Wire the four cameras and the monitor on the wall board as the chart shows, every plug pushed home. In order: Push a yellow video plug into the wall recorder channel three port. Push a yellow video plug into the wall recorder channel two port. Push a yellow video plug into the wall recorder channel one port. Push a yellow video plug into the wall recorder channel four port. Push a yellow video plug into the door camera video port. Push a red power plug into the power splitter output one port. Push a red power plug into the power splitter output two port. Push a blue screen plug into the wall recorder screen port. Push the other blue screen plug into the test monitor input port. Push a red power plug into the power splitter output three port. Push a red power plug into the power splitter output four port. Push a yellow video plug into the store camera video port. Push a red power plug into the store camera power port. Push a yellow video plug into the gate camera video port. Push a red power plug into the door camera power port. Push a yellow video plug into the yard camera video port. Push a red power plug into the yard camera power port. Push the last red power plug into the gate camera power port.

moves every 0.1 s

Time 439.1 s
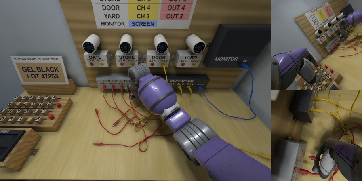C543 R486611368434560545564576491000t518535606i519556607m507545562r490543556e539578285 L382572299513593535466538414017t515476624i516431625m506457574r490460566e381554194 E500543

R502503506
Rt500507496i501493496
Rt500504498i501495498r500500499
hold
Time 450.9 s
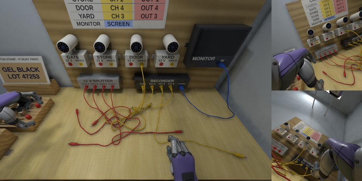C543 R526602295491534594497406534012t517528607i517567608m506543574r490540566e601579249 L413581311530591529507528404036t516490617i515420614m506457574r490460566e385571204 E500543

L559516518494484488500t501491487i501509490e505517533
L560516517494485489500t501490492i502510497e511524542
L560516516495486491500t501490497i501505499e520530546
L559515514496488494500t500495499i500505500e532535547
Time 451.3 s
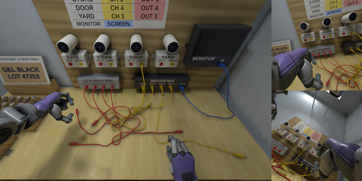C543 R526602295491534594497406534012t517528607i517567608m506543574r490540566e601580249 L440587318536589529531518407020t517477606i517429607m506457574r490460566e390581222 E500543

L561515512496489495500i500504500e545538548
L562515511496490497500
L561515511496491498500t500499500
L563515511497491499500t500496500
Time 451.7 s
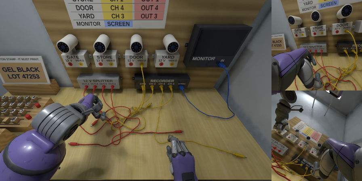C543 R526602295491534594497406534012t517528607i517567608m506543574r490540566e601579249 L466594323536588529545511412017t517476606i517433608m506457574r490460566e413596241 E500543

L562514510497491499500t501496500
L563514510497491499500t500499499i500503499r500500499e561510526
L561515511496492499500t500499500i500501500e557503522
L562515511496492499500i500501500e559499518
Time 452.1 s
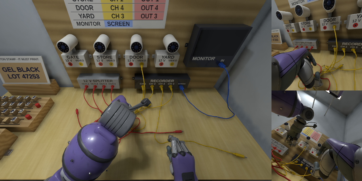C543 R526602295491534594497406534012t517528607i517567608m506543574r490540566e601579249 L494600329533590529557505418013t517474606i517434607m506457574r490460566e440601253 E500543

L561515511497491499500t500497499i500503499m500500498r500500498e556494516
L560515510497491499500t501499500i500499500m499500500r500500501e544486524
L558516512497492498500m500500501r500500501e533478533
L541518519498494499500t500501501m500500501e519477532
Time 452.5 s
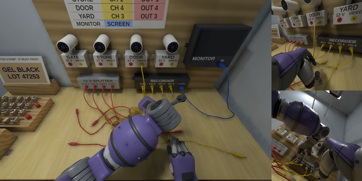C543 R526602295491534594497406534012t517528607i517567608m506543574r490540566e601579249 L519607334531590529567501426012t518472606i518434607m506457574r490460566e460595264 E500543

L522521524498497499500e508480526
L508519523499499499500e499485520
L501515519e494489515
L498509512e493492510
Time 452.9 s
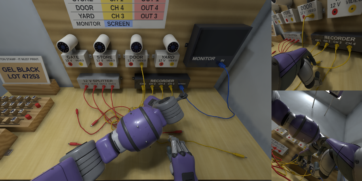C543 R526602295490534594497406534012t517528607i517567608m506543574r490540566e601579249 L523614343530591529569501427013t517473606i517433607m506457574r490460566e461588273 E500543

L499503505e495495506
L499501501e497498503
hold
hold
hold
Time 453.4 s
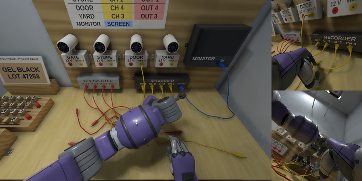C543 R526602295490534594497406534012t517528607i517567608m506543574r490540566e601579249 L522615344531591529568500427013t517473606i517433607m506457574r490460566e460587275 E500543

L501509504500499500500e499497504
L501517509e499493507
L498519513500499500500e498491509
L495515514499499499500e497491510
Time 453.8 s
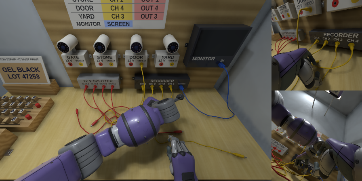C543 R526602295490534594497406534012t517528607i517567608m506543574r490540566e601579249 L522621347530591530569500428013t517473606i517433607m506457574r490460566e460584278 E500543

L492509515499499500500e494490511
L489503516e491489512
L487501516e490491509
L488501514e492495505
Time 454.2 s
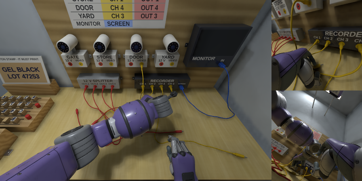C543 R526602295490534594497406534012t517528607i517567608m506543574r490540566e601579249 L518623354530591529570500429013t517473606i517433607m506457574r490460566e457580282 E500543

L489503512e495497503
L491506510
L493508506i500500501
L496509502
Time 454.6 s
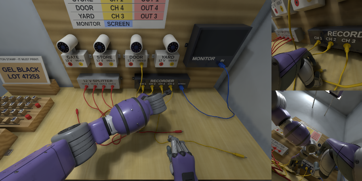C543 R526602295490534594497406534012t517528607i517567608m506543574r490540566e601579249 L514625358530591529570500429013t517473606i518434608m506457574r490460566e455579283 E500543

L497509499
L497509498
Li499499500
Lr501500500
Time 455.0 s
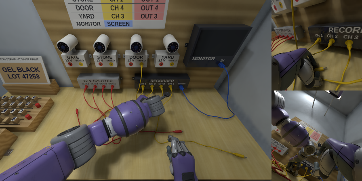C543 R526602295490534594497406534012t517528607i517567608m506543574r490540566e601579249 L513628358530591529570500429012t518473606i518434608m506457574r490460566e455580282 E500543

hold
hold
Lt500495500i501505499
hold
Li501505500r499500500
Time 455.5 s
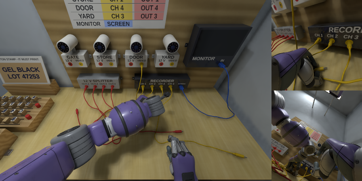C543 R526602295490534594497406534012t517528607i517567608m506543574r490540566e601579249 L513628357530591529570500429009t518470606i518437608m506457574r491460566e455581282 E500543

Lt499497500i500505500
Li500505500
Lt499498500i500505500
Lt499497500i501505500
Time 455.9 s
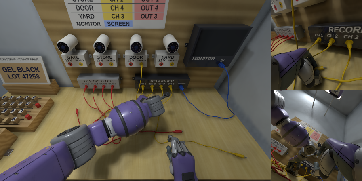C543 R526602295490534594497406534012t517528607i517567608m506543574r490540566e601579249 L513628357530591529570500429004t518468606i518443608m506457574r490460566e455581282 E500543

Lt499496500i501505500
Lt499498499i500502499
Lt500493497i501506496m500500498r500500498
Lt500489495i502510494m500500497r500500497
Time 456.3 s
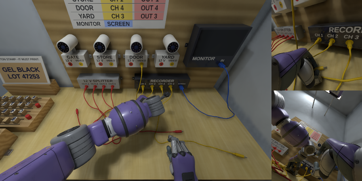C543 R526602295490534594497406534012t517528607i517567608m506543574r490540566e601579249 L513628357530591529570500429001t518467606i519445608m506457574r490460566e455581282 E500543

Lt500488494i502511494m500500497
Lm500500497r500500497
Lt500488494m500500497r500500497
Lm500500497
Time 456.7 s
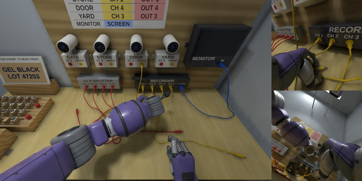C543 R526602295490534594497406534012t517528607i517567608m506543574r490540566e601579249 L513628357530591529570500429001t518467607i523445608m506457570r490460562e455581282 E500543

Li498511493m500500497r500499497
hold
Lt501487493m500500497r500499497
L499499500
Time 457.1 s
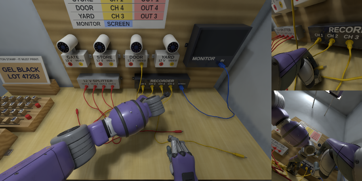C543 R526602295490534594497406534012t517528607i517567608m506543574r490540566e601579249 L513628357530591529570500429000t518466606i519445608m506457566r490459559e455580282 E500543

L500493499
L501487497t501488494m500499498r500499498
L503483492t501490495i502510494
L505486487t500493497i501507496m500499498
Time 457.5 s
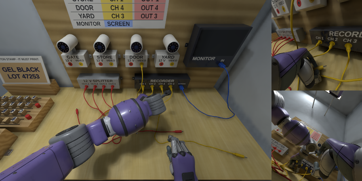C543 R526602295490534594497406534012t517528607i517567608m506543574r490540566e601579249 L514623356530591529570500429000t518466606i519445608m506456564r490458556e453580282 E500543

L507491481t500494497i501506497m500499499r500499499
L508494479t500493497i501507496e498503497
L508496481t501492496i502508495
L505498487t501491496i502509495
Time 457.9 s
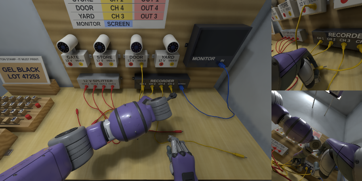C543 R526602295490534594497406534012t517528607i517567608m506543574r490540566e601579249 L517620348530591530570500429001t518466607i519445608m506455563r490457555e453582281 E500543

L503499494
hold
hold
hold
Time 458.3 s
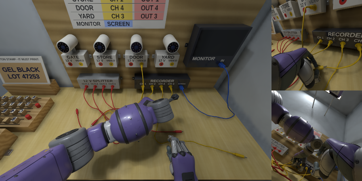C543 R526602295490534594497406534012t517528607i517567608m506543574r490540566e601579249 L517620346530591529570500429001t518466607i520445609m506455563r490457555e453582281 E500543

hold
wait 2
L499489498500499499500
L498477495499498497500
L493467485495494492500
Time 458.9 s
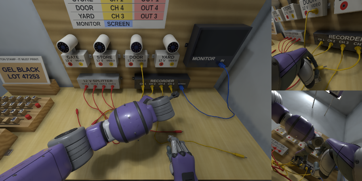C543 R526602295490534594497406534012t517528607i517567608m506543574r490540566e601579249 L517615345532590529571498430001t518466607i520445609m506455563r490457555e452582281 E500543

L487461474491491487500e487501499
L480458472488488483500t501490495i501510494e480498502
L474457476488486480500t501489494i502511493e474492506
L467461485488486479500t501488494i502512493e464488507
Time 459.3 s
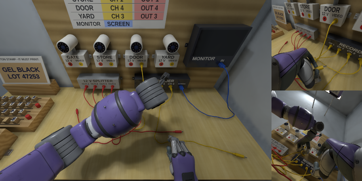C543 R526602295490534594497406534012t517528607i517567608m506543574r490540566e601579249 L510597334549584523578470445001t518466607i519445608m506455563r490457555e444581282 E500543

L461466495488487479500e456485505
L456469503489486478500e449482501
L452471508489486477500e448484495
L452473510489486477500e451486489
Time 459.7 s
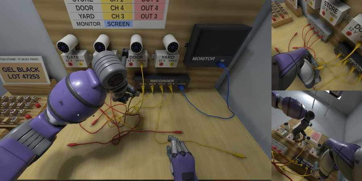C543 R526602295490534594497406534012t517528607i517567608m506543574r490540566e601579249 L492583334570568523571438468001t518466607i519445609m506455563r490457555e423574281 E500543

L453473511490486477500e458490485
L457476517490486477500
L462483524490487477500
L469491536491487477500
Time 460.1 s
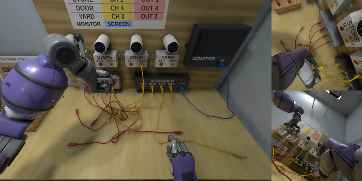C543 R526602295490534594497406534012t517528607i517567608m506543574r490540566e601579249 L474572341584544531548413492001t518466607i519445609m506455563r490457555e410572276 E500543

L476499545492487479500
L486505545494490485500
L493507541497494491500
L498507531
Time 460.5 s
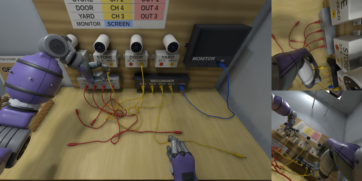C543 R526602295490534594497406534012t517528607i517567608m506543574r490540566e601579249 L467572360588526540526404506001t518466607i519445609m506455563r490457555e414571279 E500543

L500506521
L501503512501499501500
L500502505
hold
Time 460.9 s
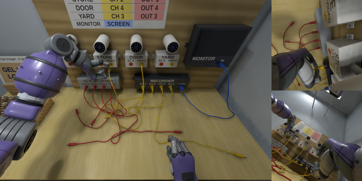C543 R526602295490534594497406534012t517528607i517567608m506543574r490540566e601579249 L466573367587525542525403506001t518466607i519445609m506455563r490457555e417569282 E500543

hold
hold
hold
hold
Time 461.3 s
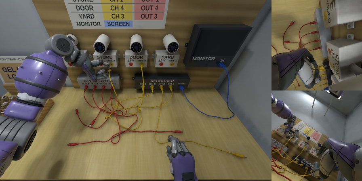C543 R526602295490534594497406534012t517528607i517567608m506543574r490540566e601579249 L466574367587526542526404505001t518466607i519445609m506455563r490457555e417569282 E500543

hold
hold
hold
hold
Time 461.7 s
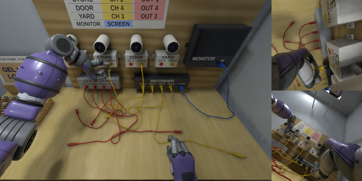C543 R526602295490534594497406534012t517528607i517567608m506543574r490540566e601579249 L466574367587526542526404505001t518466607i519445609m506455563r490457555e417569282 E500543

hold
hold
hold
hold
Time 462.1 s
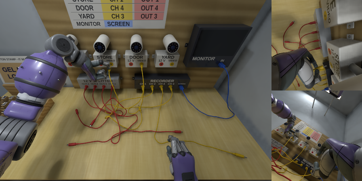C543 R526602295490534594497406534012t517528607i517567608m506543574r490540566e601579249 L466574367587526542526404505001t518466607i519445609m506455563r490457555e417569282 E500543

hold
hold
hold
hold
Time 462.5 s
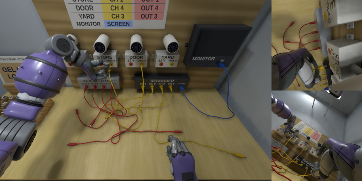C543 R526602295490534594497406534012t517528607i517567608m506543574r490540566e601579249 L466574367587526542526404505001t518466607i519445609m506455563r490457555e417569282 E500543

hold
L501499505t502486493i503514491
L501499510500501500500t502485492i503515490
L501500510t502484491
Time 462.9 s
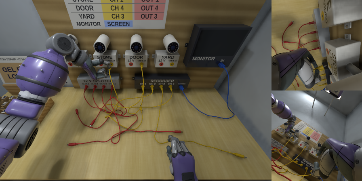C543 R526602295490534594497406534012t517528607i517567608m506543574r490540566e601579249 L467573369587526541526404505000t518465607i519445609m506455563r490457555e418568283 E500543

L501500508t501486493i503514491
L499500507t501491495i502510494
L498499506t501493496i502508495
hold
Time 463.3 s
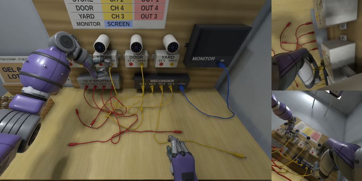C543 R526602295490534594497406534012t517528607i517567608m506543574r490540566e601579249 L467573372588526541526404505001t518466607i519445609m506455563r490457555e420566285 E500543

Lt501491496i502510494
L500500502t501489495i501511493
Lt502488494i502512492
Lt502486493i501514491
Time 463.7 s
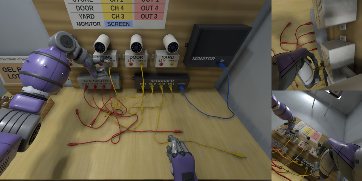C543 R526602295490534594497406534012t517528607i517567608m506543574r490540566e601579249 L466574372588526541526404506001t517465607i521445609m506455563r490457555e420566285 E500543

Lt503485492i500516489
Li503516489
hold
hold
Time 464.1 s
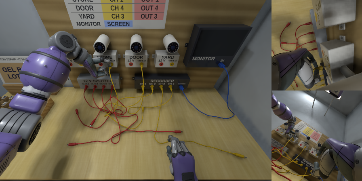C543 R526602295490534594497406534012t517528607i517567608m506543574r490540566e601579249 L466573372588526541526404505000t517465607i519445609m506455563r490457555e420566285 E500543

hold
hold
hold
Lt504483490i504517487
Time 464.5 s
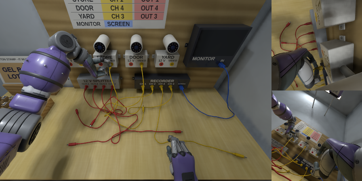C543 R526602295490534594497406534012t517528607i517567608m506543574r490540566e601579249 L466573372588526541526404505000t517465607i519445609m506455563r490457555e420566285 E500543

L499501501t504481489i504519486
L499501503
L499501504
L499500506
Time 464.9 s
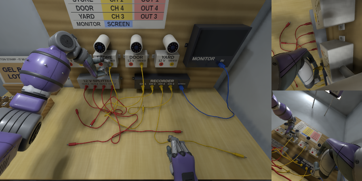C543 R526602295490534594497406534012t517528607i517567608m506543574r490540566e601579250 L466573373588526541526404505000t517465606i518445609m506455563r490457555e420566286 E500543

L499500507
L500500507
L500499507
L500498507
